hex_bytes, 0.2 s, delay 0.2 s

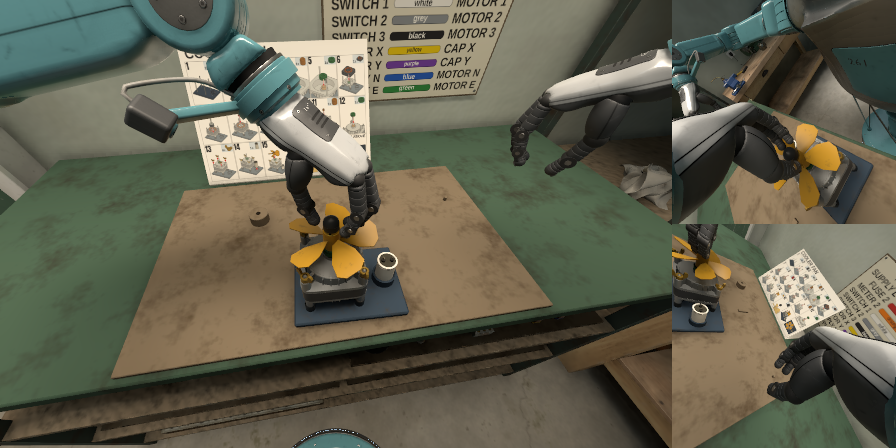R 288 198 300, 0 100 0, -71 0 71, 24, tips 15 28 125, 23 66 126, 6 67 126. L -6 220 204, 1 100 0, -97 1 26, 27, tips 15 -24 124, 24 -67 126, 7 -67 125. Base. Head 0 48. Camera 400, 0 74 67, 100 0 0

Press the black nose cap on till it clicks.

800800800800800800C088008008008008008008008008007F881078D7E4808800B8C800800800800800800800800800800800800800800
